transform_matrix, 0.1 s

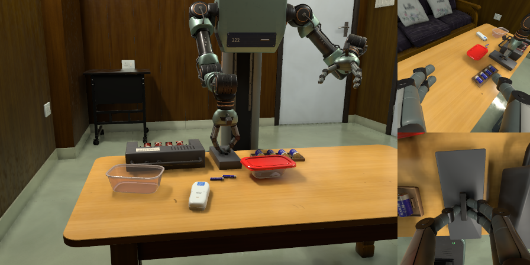R 574 -181 47, 0 0 -100, 8 -100 0, 11, tips 0 -15 145, 12 14 147, -12 14 147. L 541 238 283, 63 -53 -56, -64 -77 0, 106, tips 0 62 145, 12 -61 147, -12 -61 147. Base. Camera 1810 -360 420, -97 7 -24, 7 100 0
right matrix: 0.996 0.084 -0.002 0.574 0.084 -0.996 0.000 -0.181 -0.002 0.000 -1.000 0.047; gripper: 0.011; thumb: 0.000 -0.015 0.145; index: 0.012 0.014 0.147; middle: -0.012 0.014 0.147
left matrix: 0.430 -0.644 0.633 0.541 -0.362 -0.765 -0.532 0.238 0.827 0.000 -0.562 0.283; gripper: 0.106; thumb: 0.000 0.062 0.145; index: 0.012 -0.061 0.147; middle: -0.012 -0.061 0.147
base: 0.000 0.000 0.000

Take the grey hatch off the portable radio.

right matrix: 0.996 0.088 0.002 0.573 0.088 -0.996 0.000 -0.182 0.002 0.001 -1.000 0.054; gripper: 0.029; thumb: 0.000 -0.027 0.145; index: 0.012 0.026 0.147; middle: -0.012 0.026 0.147
left matrix: 0.431 -0.644 0.632 0.541 -0.362 -0.765 -0.532 0.238 0.826 0.000 -0.563 0.283; index: 0.012 -0.061 0.146
